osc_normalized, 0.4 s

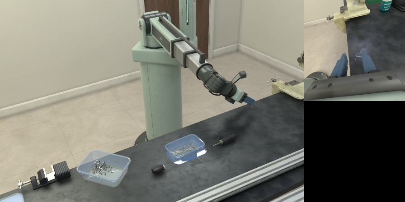R 477 570 47, -55 58 -60, 72 69 0, 40. Camera 1733 593 792, -80 -31 -52, -32 94 -7

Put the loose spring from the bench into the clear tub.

[-0.022, 0.029, -0.042, 0.001, 0.001, 0.029, 0.14]
